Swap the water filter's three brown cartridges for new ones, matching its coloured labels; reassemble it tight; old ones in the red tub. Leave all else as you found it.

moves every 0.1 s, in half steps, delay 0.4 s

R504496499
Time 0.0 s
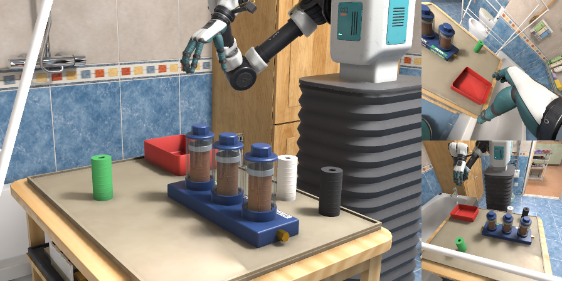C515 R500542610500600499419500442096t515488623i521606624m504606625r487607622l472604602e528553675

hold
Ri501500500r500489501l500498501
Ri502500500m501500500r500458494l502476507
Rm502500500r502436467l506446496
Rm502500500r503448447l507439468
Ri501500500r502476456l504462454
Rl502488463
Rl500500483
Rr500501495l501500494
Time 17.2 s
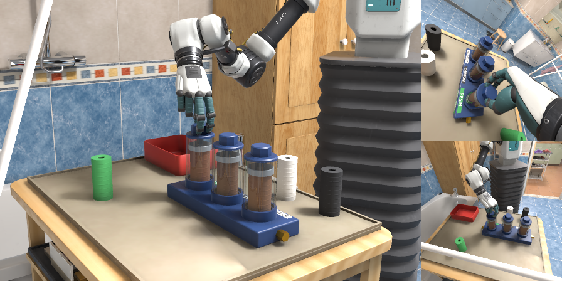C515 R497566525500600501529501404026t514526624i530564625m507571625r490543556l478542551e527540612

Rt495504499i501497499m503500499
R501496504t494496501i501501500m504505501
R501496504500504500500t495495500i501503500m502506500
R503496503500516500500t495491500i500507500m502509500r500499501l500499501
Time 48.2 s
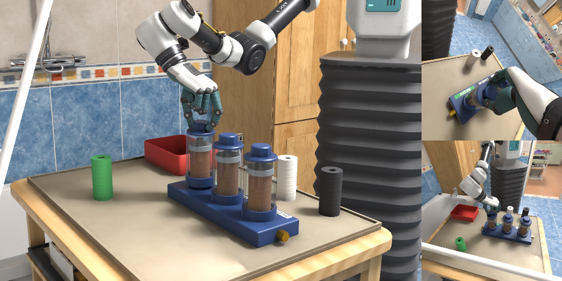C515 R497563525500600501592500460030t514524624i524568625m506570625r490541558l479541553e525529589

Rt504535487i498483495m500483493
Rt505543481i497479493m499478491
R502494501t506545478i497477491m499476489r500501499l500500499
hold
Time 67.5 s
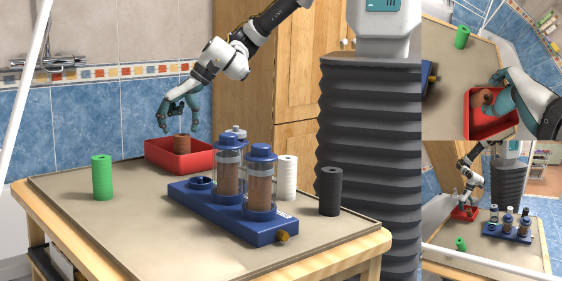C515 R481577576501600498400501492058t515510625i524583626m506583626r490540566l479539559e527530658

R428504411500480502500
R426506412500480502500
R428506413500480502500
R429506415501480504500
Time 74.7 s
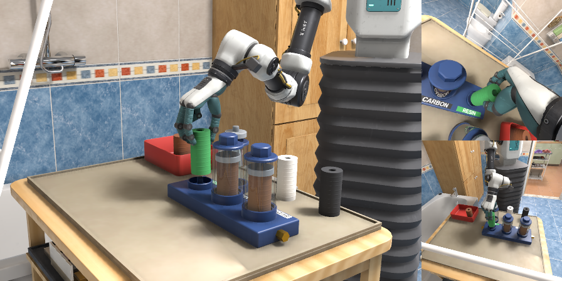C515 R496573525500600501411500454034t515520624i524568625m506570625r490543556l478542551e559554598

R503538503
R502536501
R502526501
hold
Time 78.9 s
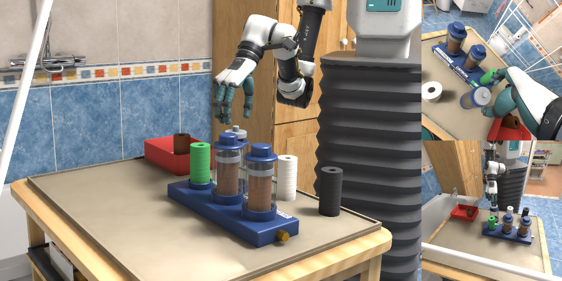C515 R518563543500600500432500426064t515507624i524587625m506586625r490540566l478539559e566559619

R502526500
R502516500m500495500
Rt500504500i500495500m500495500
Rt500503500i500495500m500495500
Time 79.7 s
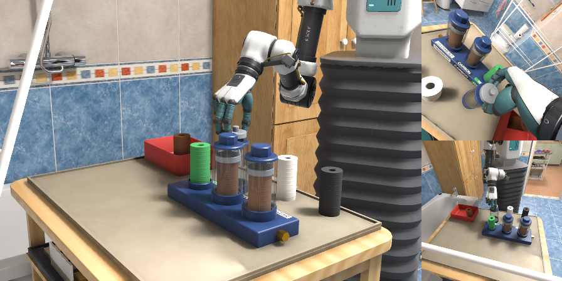C515 R517573543500600500432500426050t515515625i524579625m506579625r490540566l478539559e569560623

R501498498t503539488i499481496m499482494
Rr500500497
Rt504538488i498478495m500480494r500500497l500500498
Rm500480494r500500497l501501498
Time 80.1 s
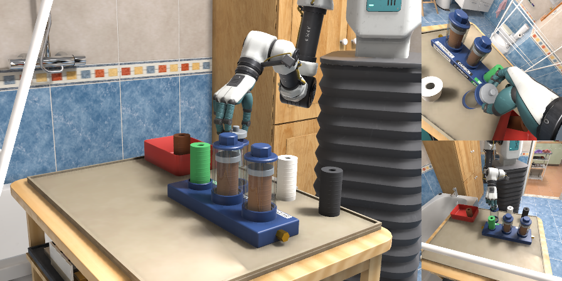C515 R517573543500600500432500426047t515516625i523578626m506578625r490540565l479539559e569560623

Ri497479495r500500497l501501498
Rr500500497l500501498
R502496500
R502488500t504539487r500501498l500500498
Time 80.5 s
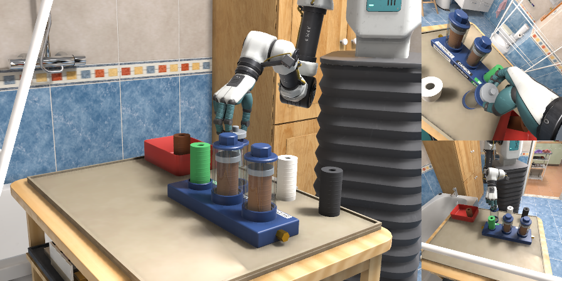C515 R517573542500600500432500426044t515517624i525577625m506577625r490540562l479539555e569560623

R502476500
R499464496
R494456493r499501499l500501499
R481460482502500500500
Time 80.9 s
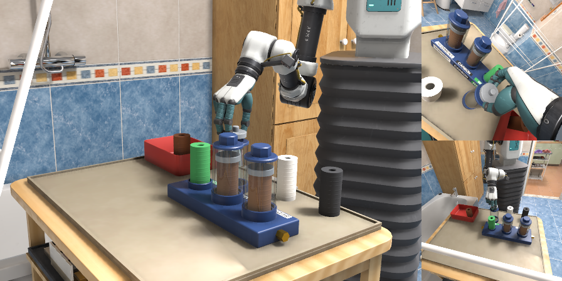C515 R517573542500600500432500426044t515517625i524577625m506577625r491540559l479541553e569560623

R467470469
R449492455r500501499
R437512446
R431524441
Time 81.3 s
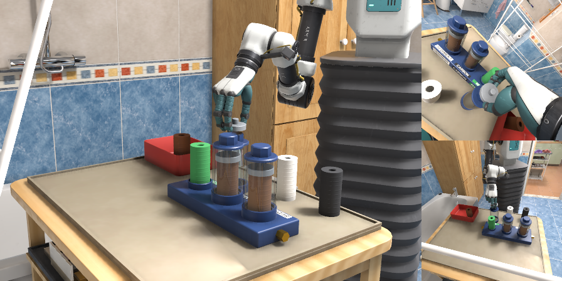C515 R516566542500600500432500426044t515517624i524577625m506577625r490541557l479541552e564559618

R439526445
R454522458
R470514472
R486506487
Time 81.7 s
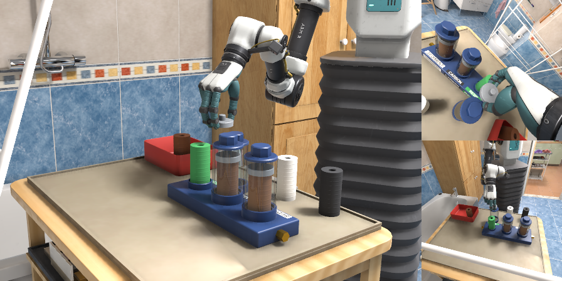C515 R505566533501600501432501426044t515517624i524577625m506577625r490542556l478541551e554555611

hold
hold
hold
hold
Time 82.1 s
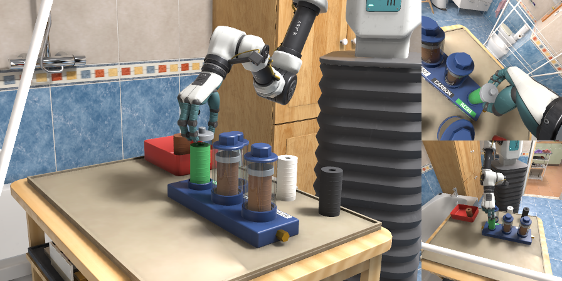C515 R496570525501600501432501426044t515517624i524577625m506577625r490542556l478541551e550553606

R504504501498502499500
R505514503496502499500
R503518503
R502516501
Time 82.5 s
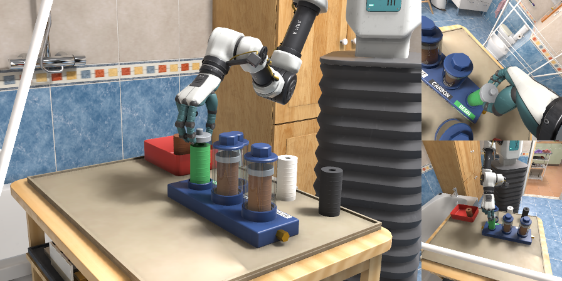C515 R496571525500600500432501426044t515517624i524577625m506577625r490542556l478541551e550553606

R502512500
R504512499
R502514501
R502516501
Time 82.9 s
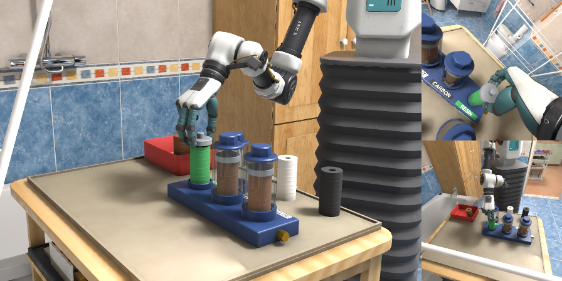C515 R496574525501600499432499427044t515517624i524577625m506577625r490542556l478541551e551554608

R502514500
R502512500
R502508500
R502502500
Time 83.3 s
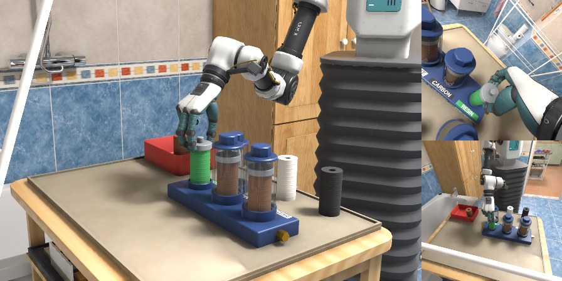C515 R496576525501600498432499427044t515517624i524577625m506577625r490542556l478541551e552554608

R502498500
R502494500
hold
hold
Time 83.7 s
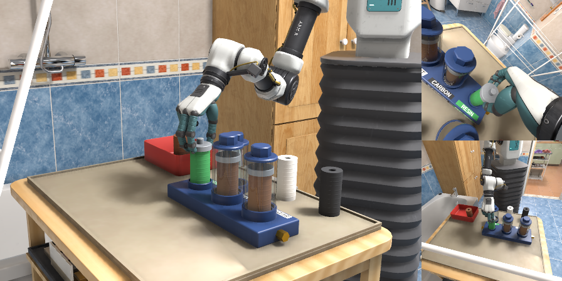C515 R496576525500600498432499427044t515517624i524577625m506577625r490542556l478541551e552554608

hold
hold
R502494501
hold
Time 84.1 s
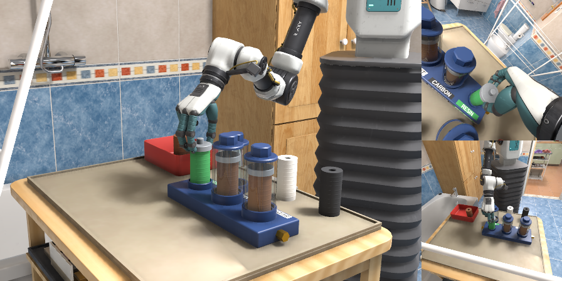C515 R496576525501600499432500427044t515517624i524577625m506577625r490542556l478541551e551554608

hold
Rt502521496i499489498m500490498
R502496500t500501500i500500501m500499500
Rt500498500i500502500m500502500
R502494501t500496500i500504500m500504500
R502494501t500489499i500510499m500510499r500499502l500499502
R502492501i499510500m500510500r500499504l500499504
R504480499t500495500i499504500m500504500l500499503
R502462500t500501500r500499506l501499505
R502438500i500497500
R502422501502498501500r500499505l501499504
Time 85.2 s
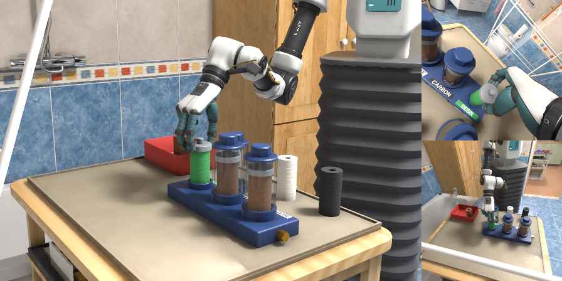C515 R496576525501600498432499427055t515512625i524582625m506582625r490542557l478541552e551554608

R504428499r500500502l500500502
R504446499502500501500r500500502
R502470500l500500501
hold
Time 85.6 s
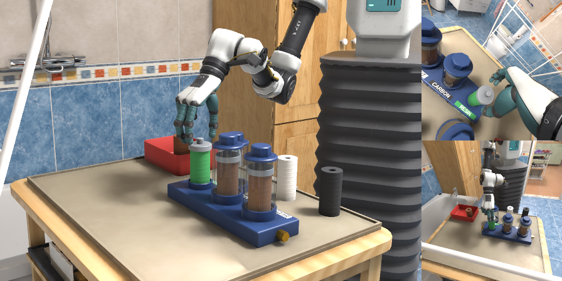C515 R496569525501600499432499427064t514507624i524586625m506586625r490540563l479539557e549553607

hold
hold
hold
hold
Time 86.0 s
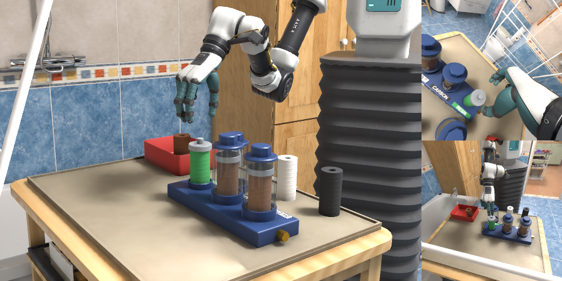C515 R496558525500600500432500427063t514508624i524585625m506586625r490540566l479539559e547551603

R504498501
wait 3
B501503499
B504512495
B507525490
B511537486
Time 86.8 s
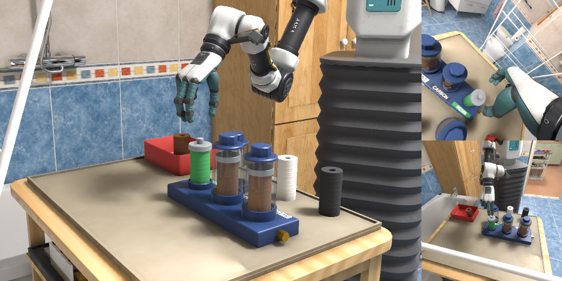C515 R496558525500600500432500427063t514508624i524585625m506586625r490540566l479539560e547551603

B515548482
B518555478
B519559477
B519559477
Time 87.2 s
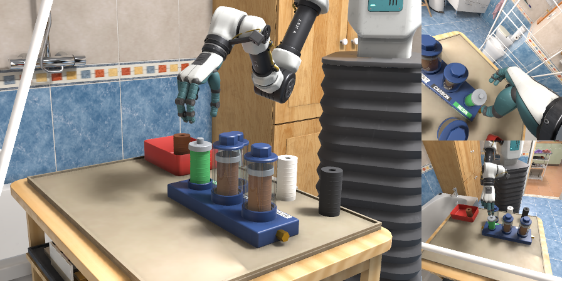C515 R498559525500600500431500428063t514508624i524585625m506586625r490540566l479539560e551551600

B518555478
B516549480
B512541484
B509530488
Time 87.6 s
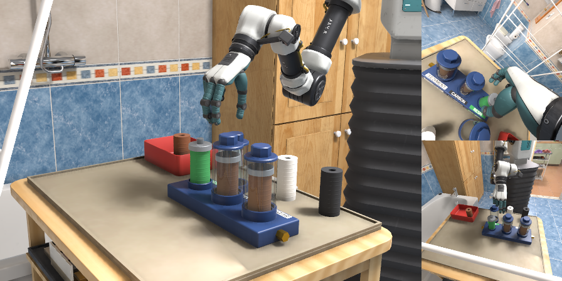C515 R513558515500600500427500432063t514508624i524585625m506586625r490540566l479539560e569551588

B505518493
hold
hold
hold
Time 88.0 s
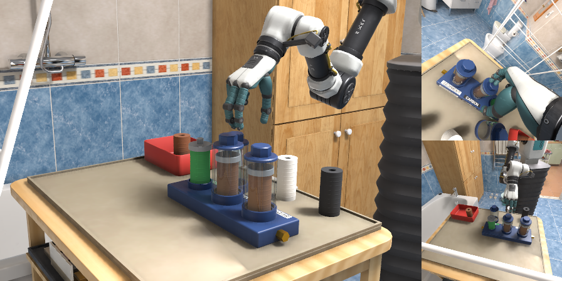C515 R525558507500600500423500437063t514508624i524585625m506586625r490540566l479539560e584551578

hold
hold
hold
R505496497
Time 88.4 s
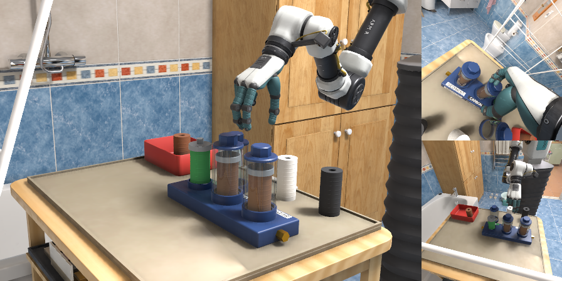C515 R527558506500600500422500438063t514508624i524585625m506586625r490540566l479539560e588551576

hold
hold
hold
hold
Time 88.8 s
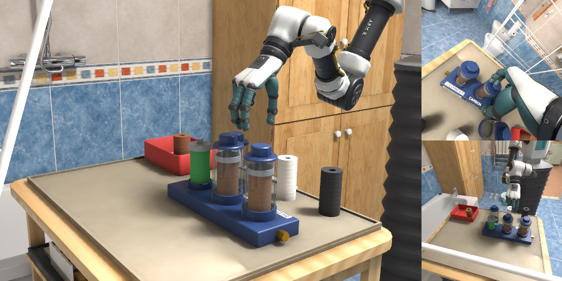C515 R527558506500600500422500438063t514508624i524585625m506586625r490540566l479539560e588551575

R503488503500486500500t501506500i500495500m500495500
R502480508500472500500
R498480517500464500500t500502500i500499500m500499500
R495486522500462500500t500510499i500495499m500495499r500500499l500500499
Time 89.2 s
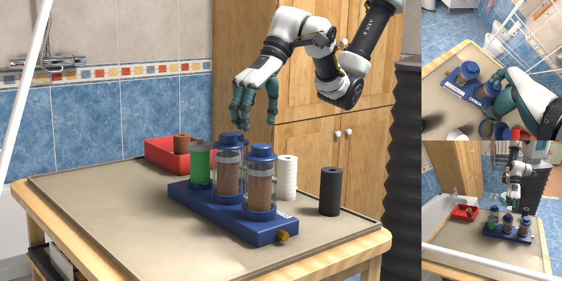C515 R527559506500600500422500438063t514508624i524585625m506586625r490540566l479539560e588551575

R494494526500462500500t500501500i500499500m500499500r500500499l501500500
R496496526498462500500t501512499i500493500m500493499r500500498l500500499
R497500528500462500500t500496501i500501501m500501501r500500501l500500501
R497502528500462500500i500502500r500500501
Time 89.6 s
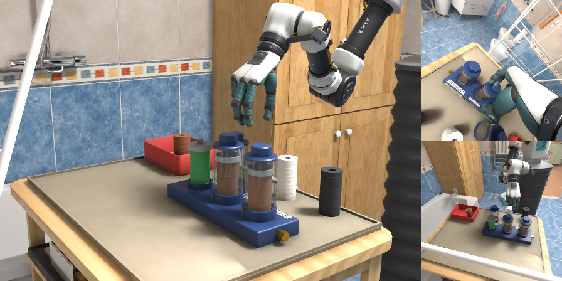C515 R526556507500600500432500426054t515512624i524581625m506582625r490540566l479539560e582549581

R495504528500462500500
R495506530500462498500
R493508531500462498500
R494510533500462498500
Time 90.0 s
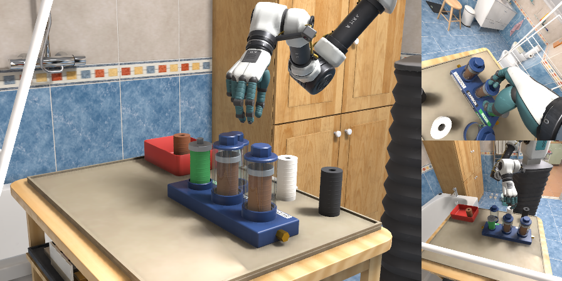C515 R525556514499600500457500410045t515518624i524578626m506578625r490540566l479539559e570539600

R492512535500462500500
R491512539500462500500
R490514544500462500500
R488518550500462500500
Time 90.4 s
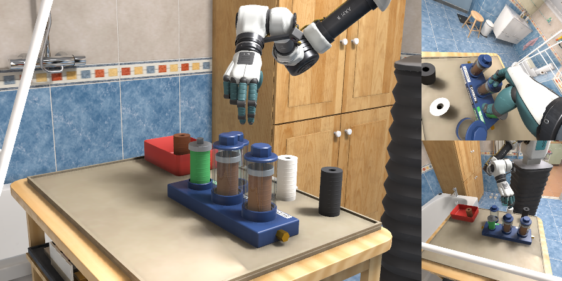C515 R523558520500600500483500401052t515513625i524580625m506580626r490540566l479539560e562527613

R487524561500464498500
R484524566500468498500
R486520557500476500500
R492514541500484500500
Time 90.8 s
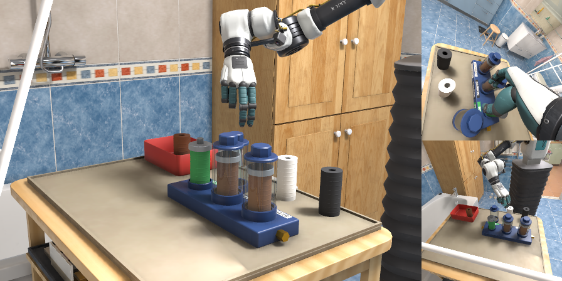C515 R521561528500600500510500400052t515513625i524580625m506580626r490540566l479539560e558515621

R497506521500492500500
hold
hold
hold
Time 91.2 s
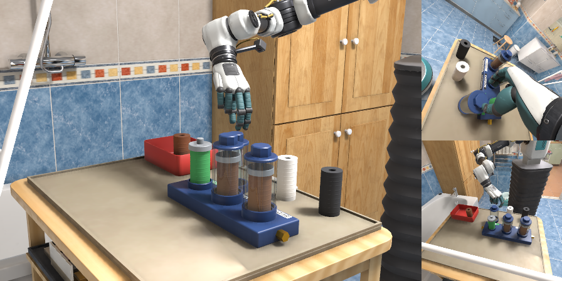C515 R518566539500600500528500404052t515513625i524580625m506580626r490540566l479539560e555506625

hold
R504508499500508500500
R504518499500516500500t500506500i500495500m500494500
R506524499500524500500
R503524497500524500500i500495500m500494500
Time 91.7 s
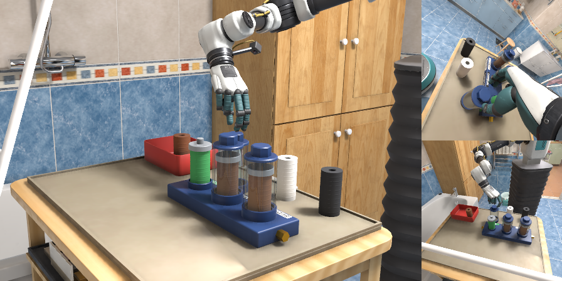C515 R517567542500600500532500405052t515513625i524580625m506580626r490540566l479539560e555504626

R504522499500520500500t500505500i500495500m500494500
R504516499500516500500t500505500i500495500m500494500
R502506500i500495500m500494500
Rt500505499i500495500m500499499
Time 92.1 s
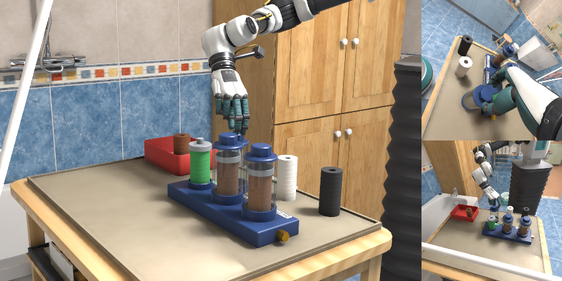C515 R517571542500600500522500403044t515517625i524577625m506576626r490540566l479539560e556504627

Rt500500499i500495500
Rt500508498i500497499m500495498l500500499
R501498498t502524494i499490497m500487496r500500497l500500497
Rt503532490i498487496m500484495l501500497
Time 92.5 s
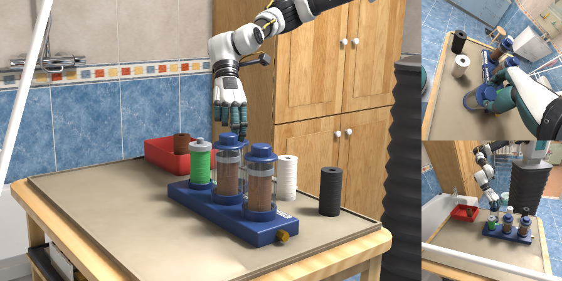C515 R518574542501600500511500401034t515521625i524571625m506570626r490540566l479539560e557505629

Rt503530491r500500497
R504490499r500500497l501501497
R504476499500498502500r500500497
R502458500500488502500r500500497
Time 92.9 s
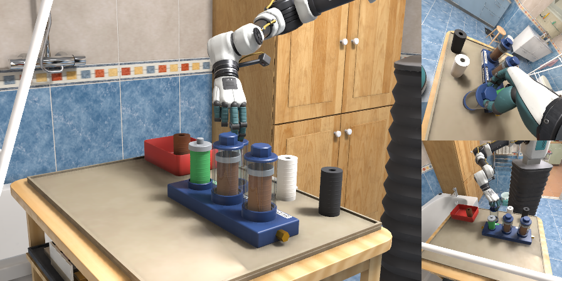C515 R517574542500600500511500401030t515523624i524569625m506569625r490540564l479539558e557506628

R502438500500476500500t502529490r500500497l500500498
R501426498500466500500t502531489i498486496m499484494l500500498
R501418498500462500500t502534487i498484495m499482493r500501497l500500498
R497412497500464500500t503538485i498482495m499480492l500501498
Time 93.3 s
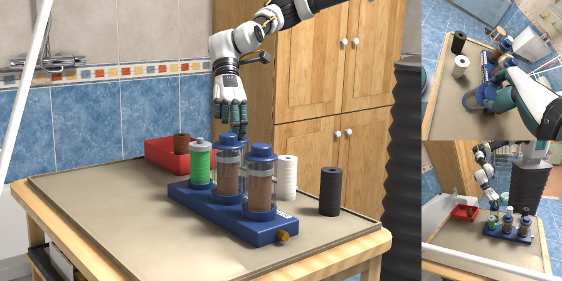C515 R517572542500600500513500401030t516524624i524569625m506569625r490540561l479540555e556503629

R492402492500466498500t503539484i497481494m500479491
R481402484500472498500r499501499
R471414474500482500500i497482494l500501499
R460426465
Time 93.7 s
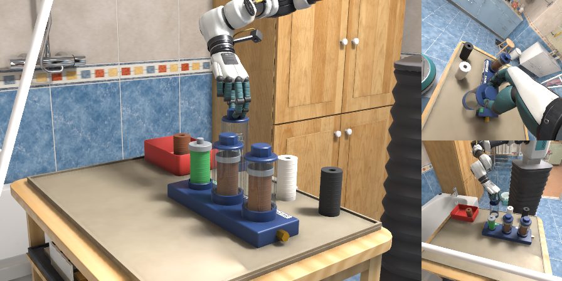C515 R517556542499600500538500407029t516524624i524568625m505569625r491541558l479540552e552493626

R449438453502502500500r500501499
R439450445502508500500
R441470445502514500500
R449488453502516501500
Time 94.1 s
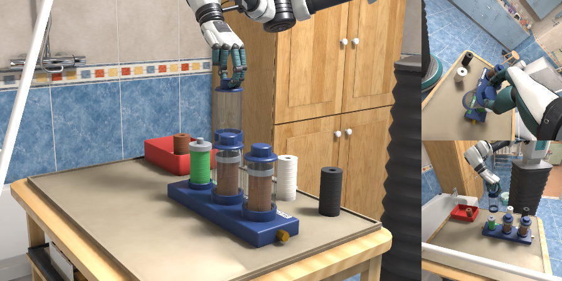C515 R512540538500600499550499414029t516524624i524568625m506569625r490541557l478542551e551503618

R467506469502514501500
R484516487500510502500
R496512499
R500504502
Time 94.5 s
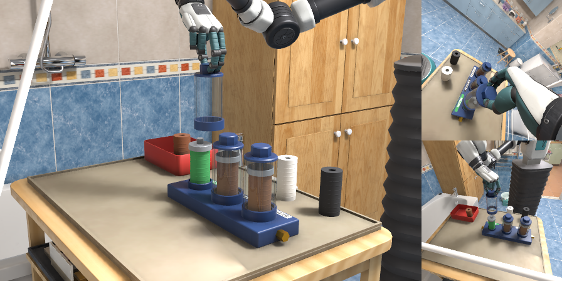C515 R500532528501600500545499411029t516524624i524568625m506569625r490542556l478542551e549511591

hold
hold
hold
hold
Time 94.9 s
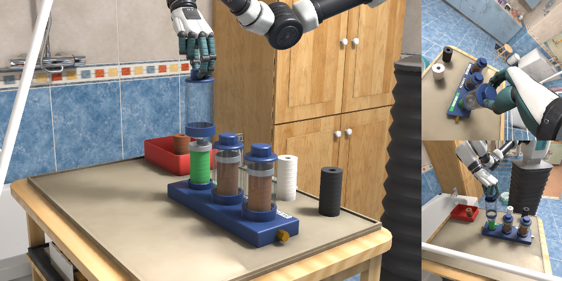C515 R496534525500600500540500408029t516524624i524568625m506569625r490542556l478542551e549511583

hold
R505494503
hold
hold
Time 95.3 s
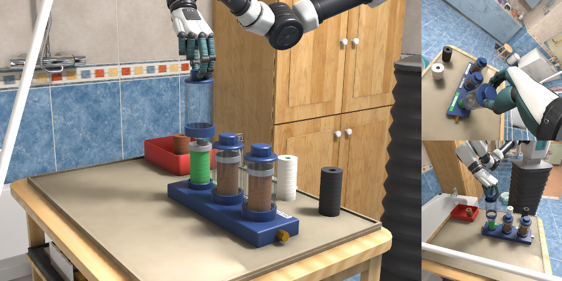C515 R496535525500600500540500408029t516524624i524568625m506569625r490542556l478542551e549511583

hold
R506510500
R508526500499498502500
R506546500499492502500
R504558501498486500500
